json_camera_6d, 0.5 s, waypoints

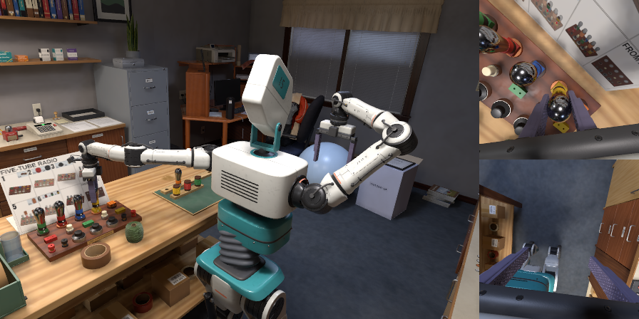R 375 13 1302, -5 93 37, 76 28 -58, 128. L -694 183 1527, -5 93 38, -20 -38 90, 40. Base. Camera 884, 5 -93 -37
{"right": {"position": [0.375, 0.013, 1.302], "rotation": [0.644, -0.254, 0.722, 0.763, 0.278, -0.583], "gripper": 0.128}, "left": {"position": [-0.694, 0.183, 1.527], "rotation": [-0.979, 0.025, -0.201, -0.195, -0.378, 0.905], "gripper": 0.040}, "base": [0.000, 0.000, 0.000]}

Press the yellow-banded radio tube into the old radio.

{"right": {"position": [0.375, 0.014, 1.301], "rotation": [0.644, -0.254, 0.722, 0.763, 0.278, -0.583], "gripper": 0.128}, "left": {"position": [-0.694, 0.191, 1.530], "rotation": [-0.979, 0.024, -0.202, -0.195, -0.379, 0.905], "gripper": 0.001}, "base": [0.000, 0.000, 0.000]}
